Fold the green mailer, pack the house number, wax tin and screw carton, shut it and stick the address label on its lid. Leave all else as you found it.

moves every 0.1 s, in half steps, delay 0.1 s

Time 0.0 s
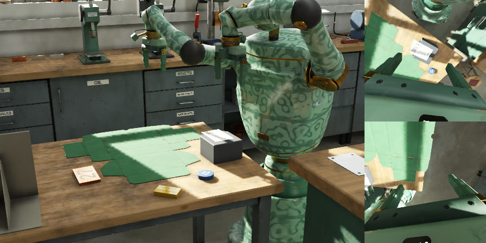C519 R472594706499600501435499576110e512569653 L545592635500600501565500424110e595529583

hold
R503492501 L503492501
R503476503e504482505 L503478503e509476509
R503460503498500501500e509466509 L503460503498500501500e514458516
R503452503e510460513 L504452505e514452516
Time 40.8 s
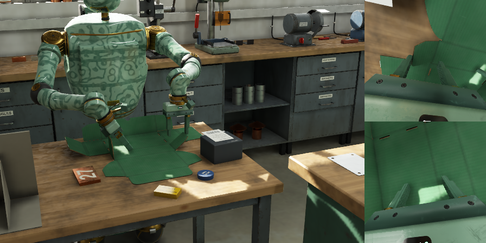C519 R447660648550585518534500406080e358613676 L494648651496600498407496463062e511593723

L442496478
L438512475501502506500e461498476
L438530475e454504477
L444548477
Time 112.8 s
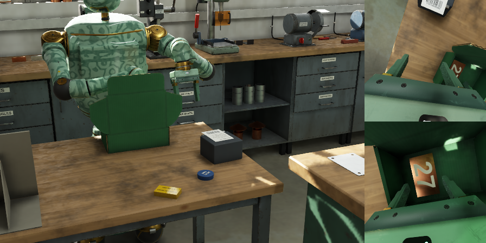C519 R460647668513591461405500468081e382608679 L506621675510597476416495445080e529606747

R452402506498462496500 L502410504542428540500e515342465
R424422508498438496500 L501414502539430537500e497376475
R405434508497424497500 L500438500525454526500e493426485
R399444510496418495500 L498474501509484511500
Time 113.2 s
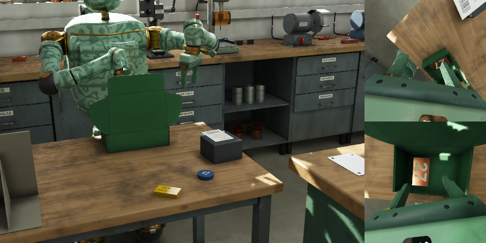C519 R448627669528590467422501437081e369601672 L507604675487599506455499411080e532574739

R398452511496416495500e366516510
R397450509496416495500e375508519
R398450511497416497500e385496523
R398450511497416497500e398486526
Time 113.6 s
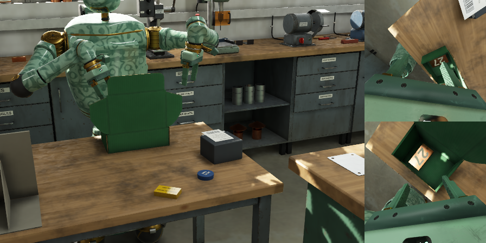C519 R426616672546588488473501404081e341603673 L507603675484598508458500409080e532571739

R400450512498416496500e413480526
R405454512498420496500e430474520 L501500502
R436468509498446496500
R476486504
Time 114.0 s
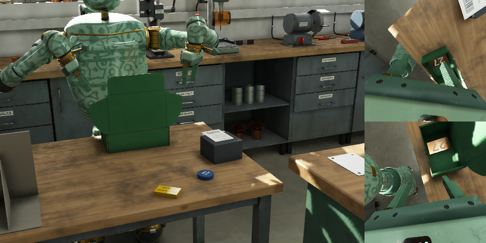C519 R406606674548587515531499405081e322599678 L507603675484598507458500409080e532571739

R496498502501496502500
hold
hold
B501500499
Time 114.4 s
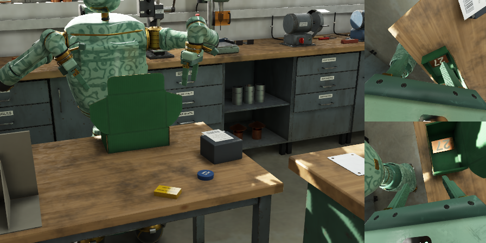C519 R404606674547587517535499406081e320598679 L507603675484598507458500409080e532571739

B504501498
B506502497
B509503496
B512503495
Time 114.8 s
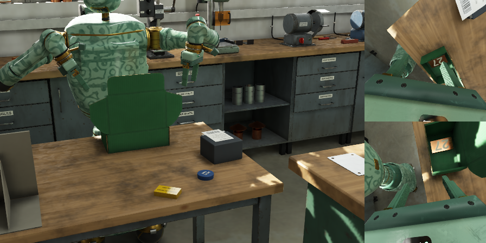C519 R405606673547587517534499406081e320598678 L507603673484598508457500410080e532571737

B514503494
B516504492
B518505491
B519506491
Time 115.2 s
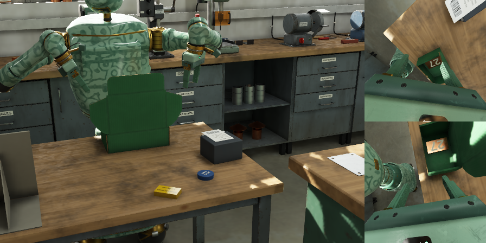C519 R406606667547587516532499405081e322598675 L508603665484598508455500411080e535571729

B521506490
B523506489
B523506489
B524506488
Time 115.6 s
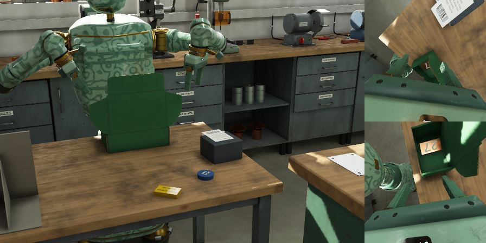C519 R408606659548587514530499404081e324598669 L510603654485598508452500412080e539571718

B525506488
B524506489
B523506489
B523507488
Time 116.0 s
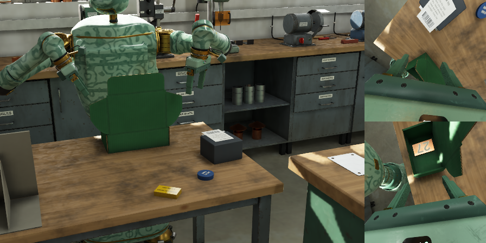C519 R410606650548587513526500403081e326598663 L512603641485598509449500414080e542571704

B522506489
B521505490
B519505491
B518505492
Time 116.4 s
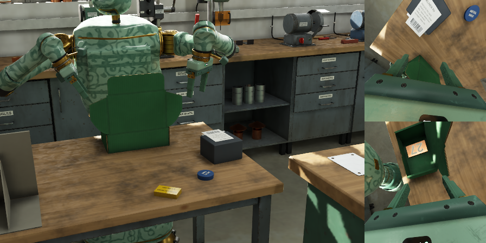C519 R411606642548587511523500403081e328598658 L512603630485598509446500416080e545571691

B515504493
B513504494
B511503495
B508502496
